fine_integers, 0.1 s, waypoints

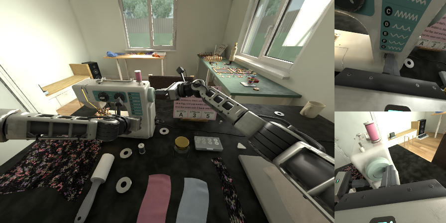R 647 108 239, 34 90 -26, 94 -35 1, 0. L 545 201 133, 87 -8 -49, -10 -100 0, 0. Base. Head 6 34. Camera 128 8 478, 82 8 -57, 10 -99 0
64715,10760,23909,-16915,-11810,-12988,0,54513,20128,13333,26696,-1335,15634,0,0,0,0,1003,6008

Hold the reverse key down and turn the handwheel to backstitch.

61332,11195,24353,-16815,-11787,-12952,33,54518,20242,13056,26805,-1167,15501,22,-29,0,0,952,5829
